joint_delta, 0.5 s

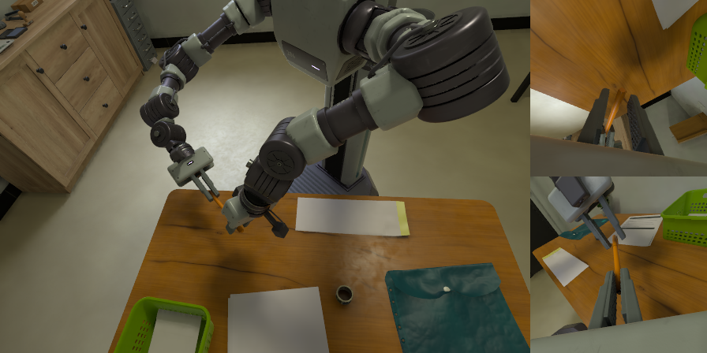R joints 65 21 -73 82 -37 18 -126, 556 134 854, 0 94 -34, 100 0 0, 9. L joints -54 137 33 111 -27 5 60, 559 230 849, 33 -31 -89, 94 0 35, 30. Torso joints 603. Camera 640 561 1450, -30 -53 -79, -78 61 -12

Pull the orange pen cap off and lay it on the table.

R500500500499500500500492 L500500500500500501500470
